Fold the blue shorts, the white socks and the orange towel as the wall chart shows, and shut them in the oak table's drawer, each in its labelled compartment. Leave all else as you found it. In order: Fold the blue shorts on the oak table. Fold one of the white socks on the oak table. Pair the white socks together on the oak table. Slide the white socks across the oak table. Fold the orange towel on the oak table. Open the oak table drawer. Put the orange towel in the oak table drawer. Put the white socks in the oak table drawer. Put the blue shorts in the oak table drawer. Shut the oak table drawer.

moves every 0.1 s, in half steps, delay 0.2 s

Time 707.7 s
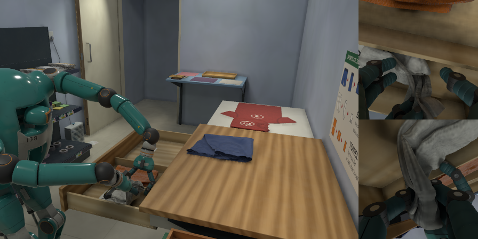C519 R457668509533568565429473564000t500493646i512504647m488506647e367615453 L458677521478592467596516479060t500539645i512462647m488462647e417593582

L494500504
L495500502
hold
L500500500
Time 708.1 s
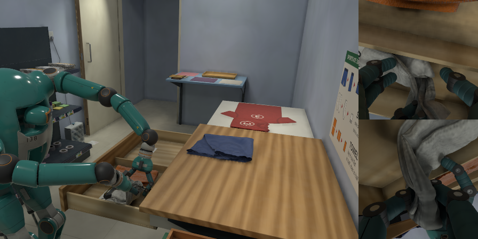C519 R457668509533568565429473564000t500493646i512504647m488506647e367615453 L457678520478592466596516479060t500539645i512462647m488462647e418591584

hold
Lt500496500i500504500m500504500
L497502501t500495500i500505500m500505500
L497504503t500495500i500505500m500505500
Lt500495500i500505500m500505500
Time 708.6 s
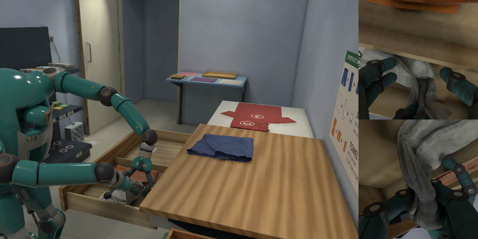C519 R457668509533568565429473564000t500493646i512504647m488506647e367615453 L457678521478592466596516479059t500538645i512463647m488463647e418591584

Lt500495500i500505500m500505500
Lt500495500i500505500m500505500
Lt500495500i500505500m500505500
Lt500495500i500505500m500505500
